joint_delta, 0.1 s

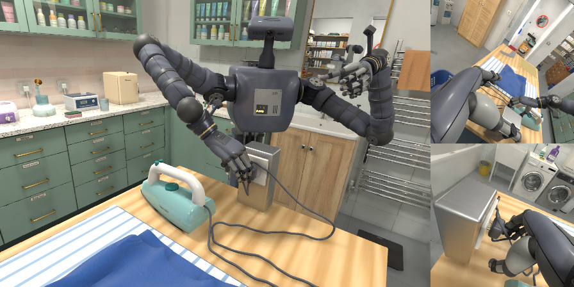R joints -39 127 20 108 -16 28 134, 501 -230 139, -13 29 -95, 73 67 11, 52, tips 15 13 124, 16 80 124, 4 81 126, -13 81 121, -28 83 110. L joints 61 32 -15 124 -102 82 -91, 456 50 402, -12 -92 -38, -99 11 3, 96, tips 15 12 123, 21 -106 124, 4 -106 125, -13 -107 122, -28 -104 102. Torso joints 672. Camera 1126 -422 468, -92 18 -36, 17 98 6

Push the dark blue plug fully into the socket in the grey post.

R502507505521501509499501t500500500i513501501m500500500r501500500 L500499499499500500500500
